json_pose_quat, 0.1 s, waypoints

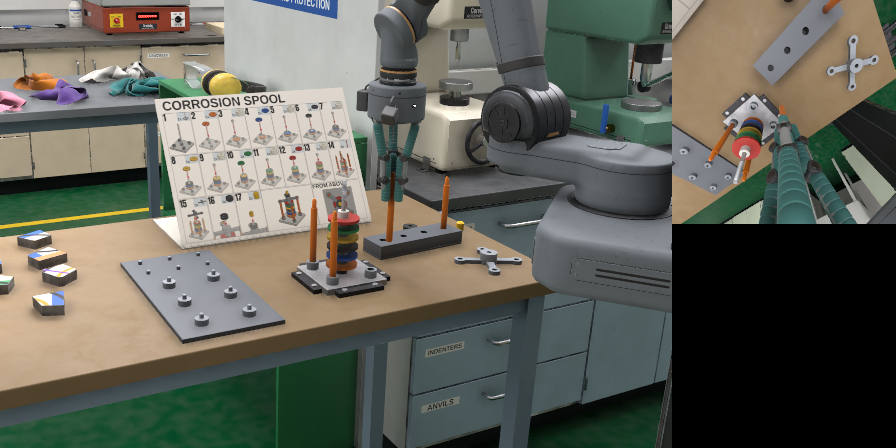R 457 -142 948, 0 0 -100, -59 -80 0, 10. Camera -2 1298 1401, 35 -88 -32, -93 -37 3
{"arm": {"position": [0.457, -0.142, 0.948], "rotation": [0.001, -0.950, 0.312, 0.001], "gripper": 0.010}}

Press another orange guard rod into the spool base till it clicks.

{"arm": {"position": [0.465, -0.078, 0.931], "rotation": [0.001, -0.979, 0.203, 0.004], "gripper": 0.007}}
